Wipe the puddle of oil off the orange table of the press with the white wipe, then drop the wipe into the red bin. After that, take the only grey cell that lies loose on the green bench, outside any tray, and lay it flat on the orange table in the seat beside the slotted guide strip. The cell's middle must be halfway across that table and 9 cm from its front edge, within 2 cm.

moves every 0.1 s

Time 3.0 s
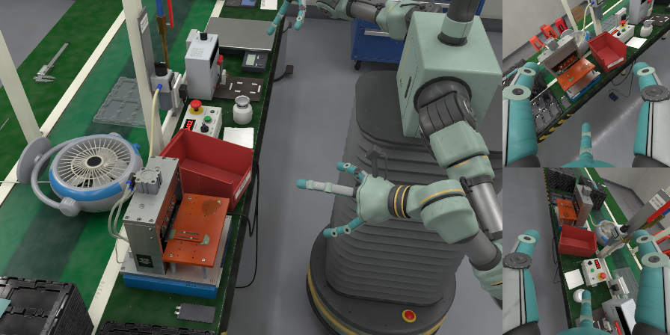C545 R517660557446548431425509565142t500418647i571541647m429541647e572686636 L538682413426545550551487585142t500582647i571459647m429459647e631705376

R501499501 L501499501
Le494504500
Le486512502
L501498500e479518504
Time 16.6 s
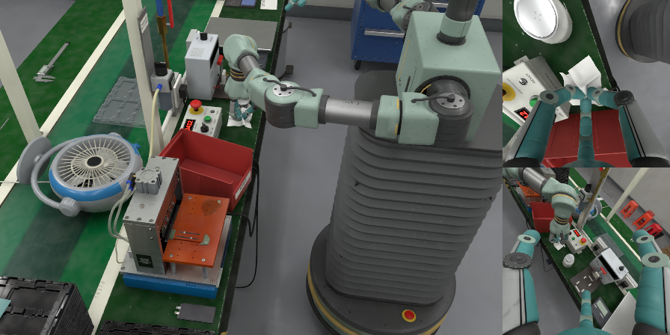C545 R528663599426548454452509587142t500418647i571541647m429541647e611685653 L494738546501600500600499496001t500508644i507495643m493495642e522677481

hold
hold
hold
hold
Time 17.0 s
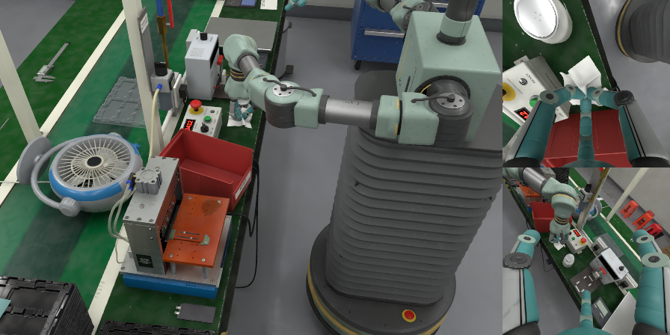C545 R528663599426548454452509587142t500418647i571541647m429541647e611685653 L494738546501600500600499496001t500508644i507495643m493495642e522677481

hold
hold
hold
hold
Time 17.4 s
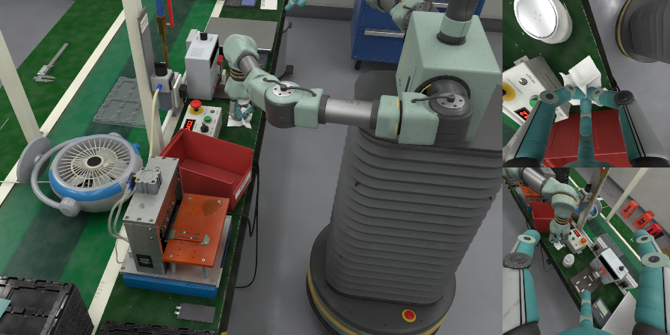C545 R528663599426548454451509587142t500418647i571541647m429541647e611685653 L494738546501600500600499496001t500508644i507495642m493495642e522677481

hold
hold
hold
hold
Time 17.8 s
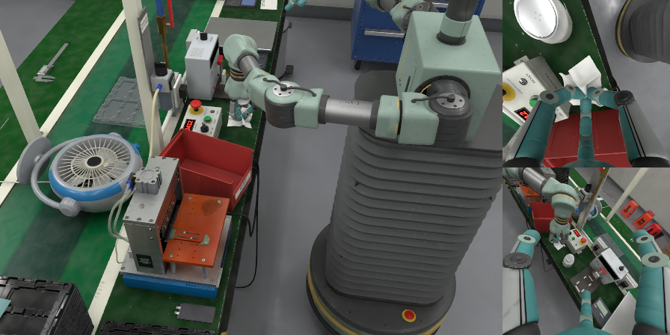C545 R528663599426548454452509587142t500418647i571541647m429541647e611685653 L494738546501600500600499496001t500508644i507495642m493495642e522677481

hold
hold
hold
hold
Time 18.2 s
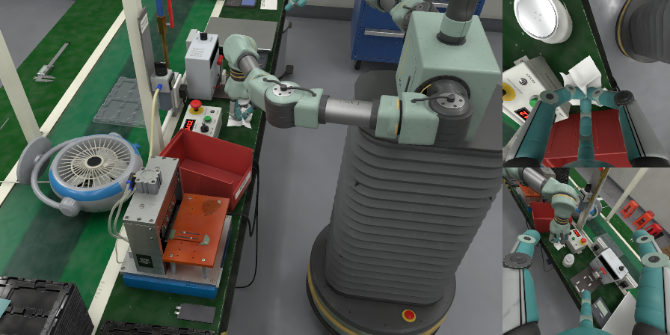C545 R528663599426548454451509587142t500418647i571541647m429541647e611685653 L494738546501600500600499496001t500508644i507495642m493495642e522677481

hold
hold
hold
L501497498
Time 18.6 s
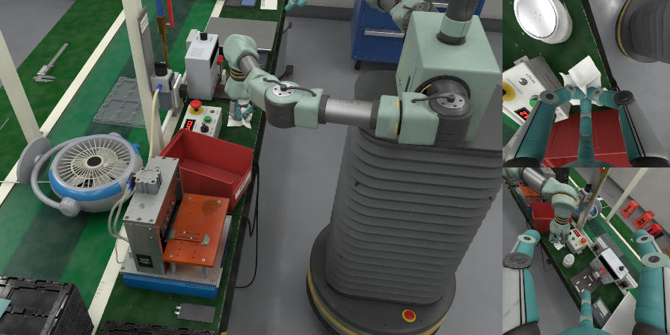C545 R528663599426548454452509587142t500418647i571541647m429541647e611685653 L494738546501600500600499496001t500508644i507495642m493495642e522677481

L501490495
L500480491500499501500e498493494
L499467485501498501500
L498457480501497501500
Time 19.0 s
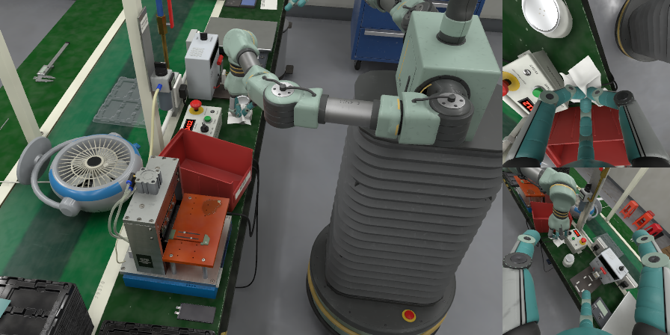C545 R528663599426548454451509587142t500418647i571541647m429541647e611685653 L493730543500600500600500497001t500508644i507495642m493495642e521674478

L496449472500497500500
L495449466500496500500
L493458457500496501500
L492470449500495501500
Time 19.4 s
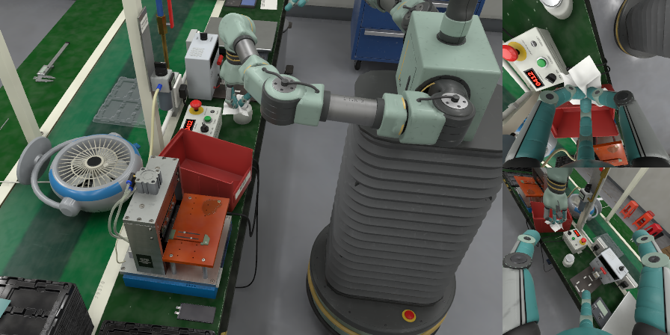C545 R528663599426548454451509587142t500418647i571541647m429541647e611685653 L491714531498600501600502502001t500508644i507495642m493495642e519663467

L491484441500494501500e498494452
L490492438500493501500e501501448
L489498436500493501500e503503449
L489499436500494501500e506501450
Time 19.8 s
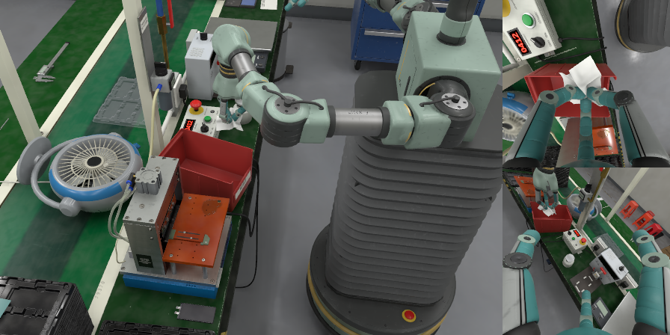C545 R528663599426548454451509587142t500418647i571541647m429541647e611685653 L486711509497600501599503510001t500508644i507495642m493495642e519661448

L490499436500494501500e509502450
L490499436500494501500e510502454
L490499437500494501500e513501455
L489499437500494501500e515501457
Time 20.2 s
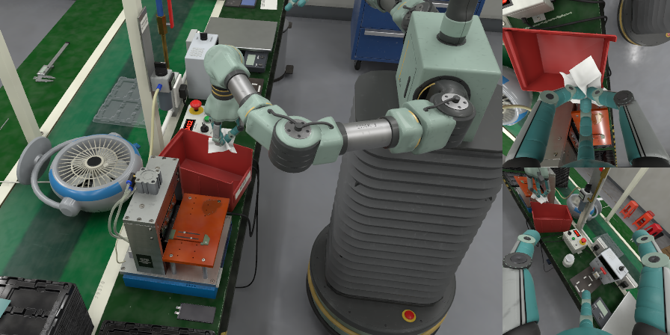C545 R528663599426548454451509587142t500418647i571541647m429541647e612685653 L483711489496600501598504517001t500508644i507495642m493495642e523662429

L489499436500494501500e515501461
L490499436499494501500
L490499436499494501500
L490499438500494502500
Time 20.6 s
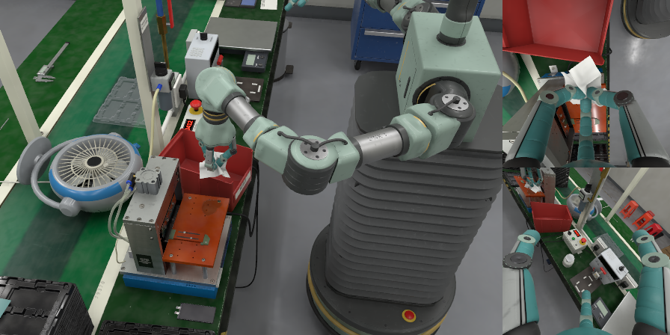C545 R528663599426548454451509587142t500418647i571541647m429541647e611685653 L478711463494600500597506525001t500508644i507496642m493495642e529662415

L491504444500494502500
L493512452500495501500
L496523463
L498529472
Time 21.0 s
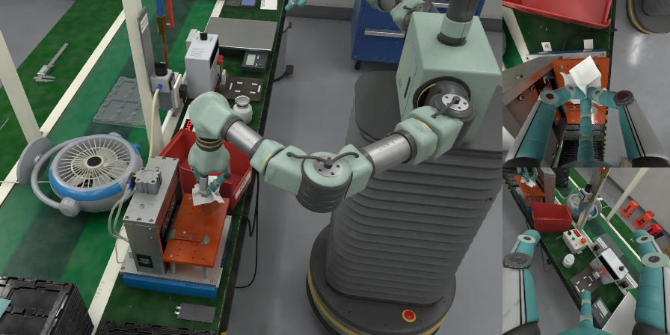C545 R528663599426548454452509587142t500418647i571541647m429541647e611685653 L475717447493600500595506530001t500508644i507496642m493495642e535664405

L500531481
L500528486
L501523492
L501517496
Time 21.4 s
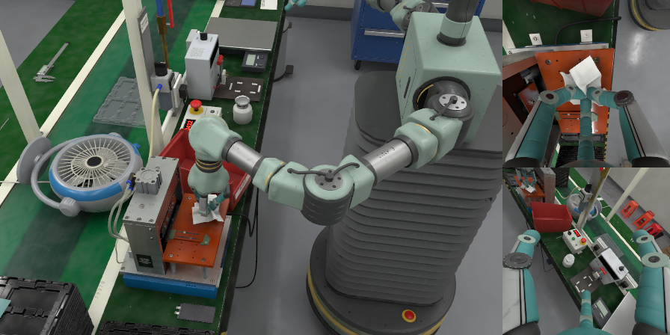C545 R528663599426548454452509587142t500418647i571541647m429541647e611685653 L475727442493600500595506530001t500508644i507496642m493495642e537669402

L501509499
hold
hold
hold
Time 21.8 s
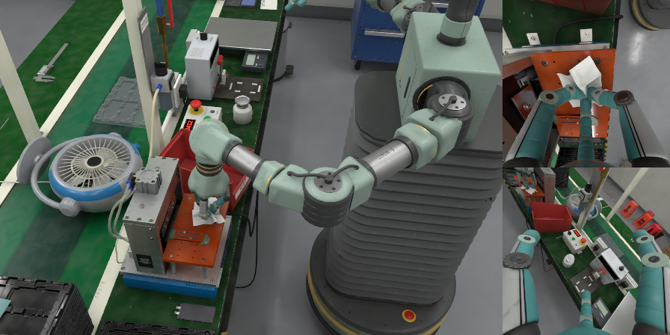C545 R528663599426548454451509587142t500418647i571541647m429541647e611685653 L475729442493600500595507530001t500508644i507496642m493495642e537671402

L501499499
hold
hold
L501499500
